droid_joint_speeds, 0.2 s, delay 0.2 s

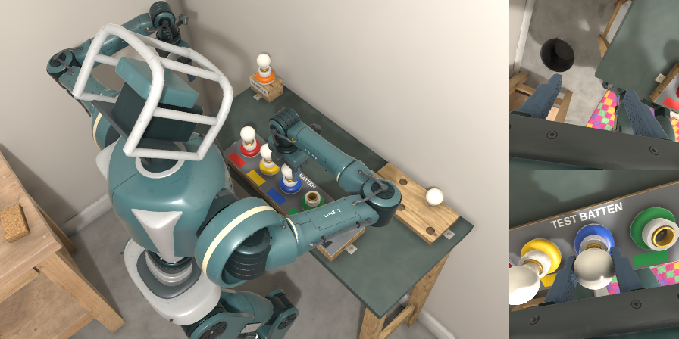R joints 76 17 -87 111 -104 94 -85, 348 0 99, 1 0 -100, -3 -100 0, 42. L joints 122 98 -111 118 -89 101 -147, 315 455 202, 1 0 -100, 22 -97 0, 80. Torso joints 394. Base. Camera -130 -609 1195, 30 50 -81, 76 -64 -11

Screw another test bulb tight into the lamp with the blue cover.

[-0.12, 0.00, 0.11, 0.00, -0.06, 0.10, 1.46, 0.71, 0.00, 0.00, 0.00, 0.00, 0.00, 0.00, 0.00, 0.27, 0.000, 0.000, 0.000, 0.00]
